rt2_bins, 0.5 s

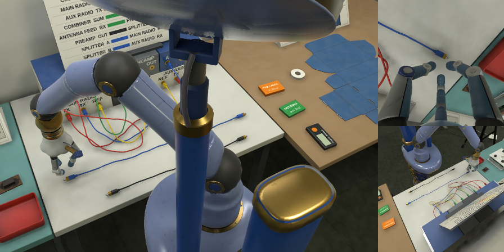R 428 322 57, 0 3 -100, 4 100 3, 25, tips 0 -20 147, 18 10 147, -18 10 146. Base. Camera -390 350 1024, 59 -34 -73, -49 -87 2

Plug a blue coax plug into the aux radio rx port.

0 117 116 101 128 128 128 210 128 128 128 128 128 128 128 128 128 128 128 128
